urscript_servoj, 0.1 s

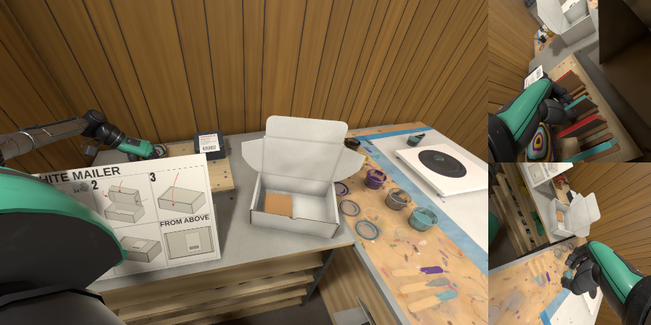R joints -1 57 25 124 90 -88 -49, 384 -318 293, 24 -8 -97, 35 94 1, 25, tips 15 27 124, 21 67 125, 4 66 125, -13 67 122, -27 69 109. L joints 39 79 -58 53 134 -68 -95, 387 590 90, -2 0 -100, -64 77 1, 3, tips 15 -38 125, 22 -56 125, 4 -56 125, -12 -55 122, -28 -54 109. Torso joints 338. Base. Head 29 40. Camera 92 41 602, 64 37 -67, 48 -88 -2
servoj([-0.0107, 0.9954, 0.4278, 2.1602, 1.5671, -1.5360, -0.8571]) # right
rq_move(188) # right
set_thumb([0.015, 0.027, 0.124]) # right
set_index([0.021, 0.067, 0.125]) # right
set_middle([0.004, 0.066, 0.125]) # right
set_ring([-0.013, 0.067, 0.122]) # right
set_little([-0.027, 0.069, 0.109]) # right
servoj([0.6893, 1.3705, -1.0101, 0.9188, 2.3412, -1.1798, -1.6558]) # left
rq_move(247) # left
set_thumb([0.015, -0.038, 0.125]) # left
set_index([0.022, -0.056, 0.125]) # left
set_middle([0.004, -0.056, 0.125]) # left
set_ring([-0.012, -0.055, 0.122]) # left
set_little([-0.028, -0.054, 0.109]) # left
set_torso([0.338])
set_base([0.000, 0.000, 0.0000])
set_head([0.5038, 0.7018])

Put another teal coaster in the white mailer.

servoj([-0.0128, 0.9938, 0.4309, 2.1603, 1.5674, -1.5372, -0.8586]) # right
set_index([0.022, 0.068, 0.125]) # right
servoj([0.6942, 1.4087, -1.0002, 0.9652, 2.3405, -1.1840, -1.6235]) # left
rq_move(255) # left
set_thumb([0.017, -0.058, 0.118]) # left
set_index([0.021, -0.047, 0.121]) # left
set_middle([0.005, -0.050, 0.123]) # left
set_ring([-0.012, -0.053, 0.121]) # left
set_little([-0.028, -0.052, 0.109]) # left
set_base([0.000, 0.000, -0.0001])
